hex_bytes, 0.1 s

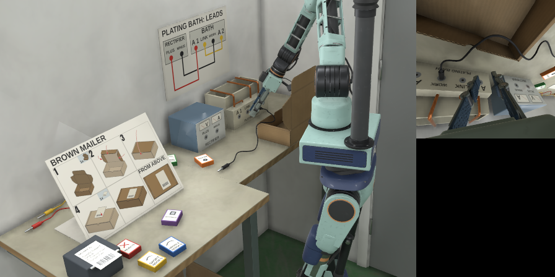R 124 900 2123, -52 85 6, -9 2 -100, 35. Base. Camera 993, -3 43 90, 100 8 0

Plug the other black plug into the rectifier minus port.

7AB8C783D78C7E1733BFB800800800
